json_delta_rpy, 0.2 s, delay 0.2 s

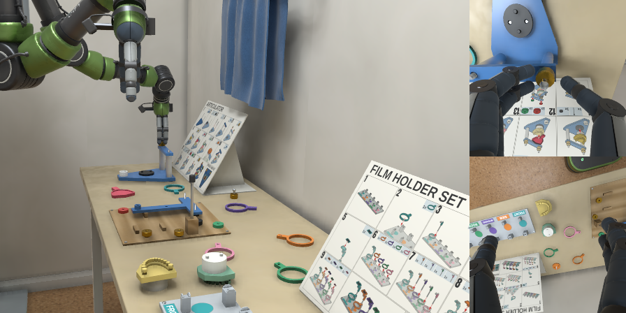R 301 -470 392, 0 1 -100, 14 99 1, 126, tips 0 -75 146, 12 74 147, -12 74 147. L 549 401 127, 0 -6 -100, 13 99 -6, 32, tips 0 25 145, 12 -24 147, -12 -24 147. Base. Camera 149 -1443 481, 34 91 -22, 94 -35 3

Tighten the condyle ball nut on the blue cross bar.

{"right": {"position": {"x": 0.3, "y": 0.2, "z": 0.0}}, "left": {"position": {"x": -1.6, "y": -0.6, "z": 0.9}, "rotation": {"roll": 0.3, "pitch": -0.1, "yaw": 22.6}, "grip": 0.25}}
